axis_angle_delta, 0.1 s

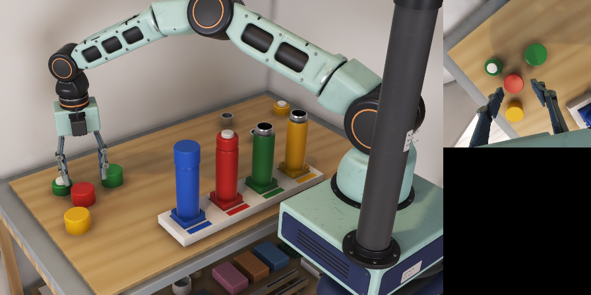R 612 302 92, -1 0 -100, -34 -94 1, 72. Base. Camera -491 762 864, 67 -53 -52, -61 -79 1

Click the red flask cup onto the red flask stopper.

position: 0.4 0.7 -0.7; rotation: 0.18 -0.24 0.95 2.3
base: 0.0 0.0 0.0
